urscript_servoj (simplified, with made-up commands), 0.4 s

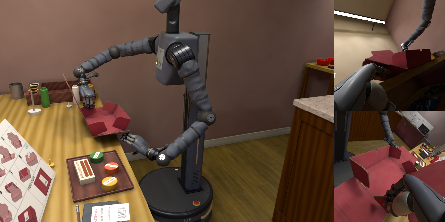R joints 72 39 -91 78 117 -67 -83, 509 -149 855, -2 -1 -100, -35 94 0, 1, tips 15 37 124, 21 52 126, 4 53 125, -13 48 122, -27 49 109. L joints -25 15 8 81 137 -70 -122, 339 201 752, 56 -71 -43, -37 25 -89, 96, tips 15 10 124, 21 -103 125, 4 -104 125, -13 -105 122, -28 -103 103. Torso joints 715. Base. Camera 554 1522 1480, -28 -89 -37, -96 29 2
right: servoj([1.2615, 0.6881, -1.5953, 1.3673, 2.0459, -1.1700, -1.4416])
right: rq_move(253)
right: set_thumb([0.015, 0.037, 0.124])
right: set_index([0.021, 0.052, 0.126])
right: set_middle([0.004, 0.053, 0.125])
right: set_ring([-0.013, 0.048, 0.122])
right: set_little([-0.027, 0.049, 0.109])
left: servoj([-0.4342, 0.2643, 0.1436, 1.4071, 2.3964, -1.2282, -2.1274])
left: rq_move(0)
left: set_thumb([0.015, 0.010, 0.124])
left: set_index([0.021, -0.103, 0.125])
left: set_middle([0.004, -0.104, 0.125])
left: set_ring([-0.013, -0.105, 0.122])
left: set_little([-0.028, -0.103, 0.103])
set_torso([0.715])
set_base([0.000, 0.000, 0.0000])

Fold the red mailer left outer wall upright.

right: servoj([1.2035, 0.7485, -1.6502, 1.4972, 1.9729, -0.9420, -1.3115])
right: rq_move(255)
right: set_thumb([0.015, 0.041, 0.123])
right: set_index([0.020, 0.048, 0.124])
right: set_ring([-0.013, 0.047, 0.121])
right: set_little([-0.027, 0.050, 0.109])
left: servoj([-0.4357, 0.2646, 0.1437, 1.4110, 2.3955, -1.2251, -2.1255])
left: set_thumb([0.015, 0.009, 0.123])
left: set_ring([-0.012, -0.105, 0.122])
set_base([0.000, 0.000, 0.0002])
